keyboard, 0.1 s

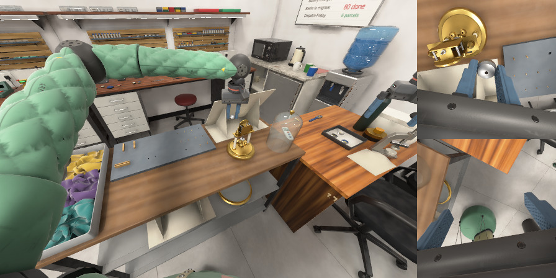R 655 280 428, 0 100 1, 89 0 -47, 110. L 110 351 563, -1 100 0, -100 -1 0, 28. Base. Head 4 41. Camera 602, 0 66 75, 100 0 0

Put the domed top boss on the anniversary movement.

L> d22 f2 w1 q4 x8
